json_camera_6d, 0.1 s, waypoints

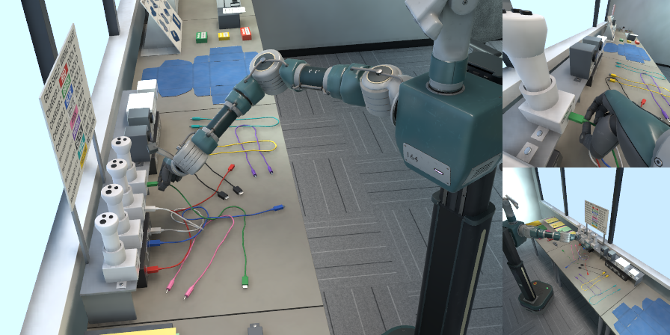R -273 56 1784, -46 75 47, -8 -57 82, 0, tips 16 37 105, 19 54 107, 7 43 67, -9 41 59, -21 39 54. Base. Camera 1168, -5 -82 -57
{"arm": {"position": [-0.273, 0.056, 1.784], "rotation": [-0.884, -0.342, -0.320, -0.078, -0.566, 0.821], "gripper": 0.000, "thumb": [0.016, 0.037, 0.105], "index": [0.019, 0.054, 0.107], "middle": [0.007, 0.043, 0.067], "ring": [-0.009, 0.041, 0.059], "little": [-0.021, 0.039, 0.054]}, "base": [0.000, 0.000, 0.000]}

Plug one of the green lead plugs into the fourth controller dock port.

{"arm": {"position": [-0.271, 0.053, 1.781], "rotation": [-0.882, -0.339, -0.326, -0.091, -0.559, 0.825], "gripper": 0.008, "thumb": [0.018, 0.030, 0.108], "index": [0.018, 0.064, 0.108], "middle": [0.007, 0.044, 0.073], "ring": [-0.010, 0.040, 0.063], "little": [-0.021, 0.039, 0.057]}, "base": [0.000, 0.000, 0.000]}
